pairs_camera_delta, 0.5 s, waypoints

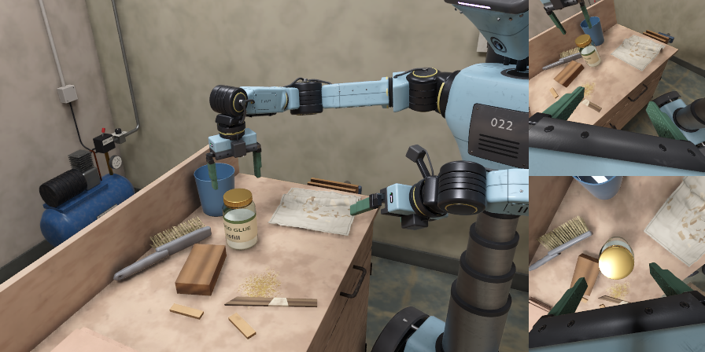R -72 6 1120, 6 89 45, 89 -25 38, 110. L 234 75 864, -37 27 89, 93 15 34, 110. Camera 712, -6 -89 -45

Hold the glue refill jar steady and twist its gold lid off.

R: position x=-1 y=+11 z=+7 rotation rx=+0.1 ry=+0.0 rz=+0.2 | L: position x=+0 y=+0 z=+0
